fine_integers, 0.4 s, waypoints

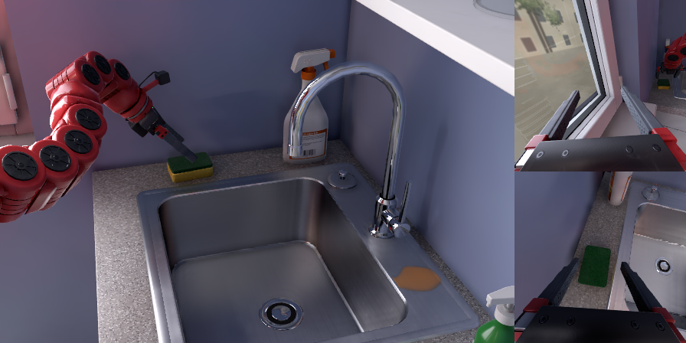R 564 -538 985, 10 -62 -78, -99 -17 0, 80. L 666 5 1179, 58 -81 -7, -81 -56 -13, 80. Camera -537 -406 1587, 83 -22 -52, -26 -96 0
56381,-53761,98528,20004,-16814,7038,8000,66612,517,117904,16858,-10210,16811,8000

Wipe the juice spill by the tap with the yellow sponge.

57127,-54066,96353,19999,-16811,7042,8000,66621,479,117887,16856,-10212,16808,8000
